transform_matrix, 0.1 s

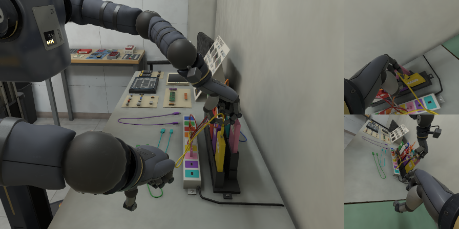R 444 -385 914, 0 24 -97, 42 88 21, 44, tips 15 7 120, 15 87 121, 6 44 74, -10 40 66, -21 39 59. L 622 -142 929, 6 -3 -100, -99 -9 -6, 0, tips 17 -38 107, 19 -52 109, 7 -45 63, -10 -43 56, -22 -42 51. Base. Camera 517 -775 1265, -5 90 -44, 100 6 1
right matrix: -0.905 0.425 -0.001 0.444 0.413 0.880 0.235 -0.385 0.101 0.212 -0.972 0.914; gripper: 0.044; thumb: 0.015 0.007 0.120; index: 0.015 0.087 0.121; middle: 0.006 0.044 0.074; ring: -0.010 0.040 0.066; little: -0.021 0.039 0.059
left matrix: 0.090 -0.994 0.058 0.622 -0.995 -0.092 -0.029 -0.142 0.035 -0.056 -0.998 0.929; gripper: 0.000; thumb: 0.017 -0.038 0.107; index: 0.019 -0.052 0.109; middle: 0.007 -0.045 0.063; ring: -0.010 -0.043 0.056; little: -0.022 -0.042 0.051
base: 0.000 0.000 0.000

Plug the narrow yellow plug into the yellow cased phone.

right matrix: -0.905 0.425 -0.001 0.445 0.413 0.880 0.235 -0.384 0.101 0.212 -0.972 0.914; thumb: 0.015 0.006 0.120; middle: 0.006 0.044 0.073
left matrix: 0.098 -0.993 0.058 0.622 -0.995 -0.100 -0.030 -0.142 0.035 -0.055 -0.998 0.923; thumb: 0.021 -0.062 0.088; index: 0.025 -0.029 0.089; little: -0.021 -0.042 0.051
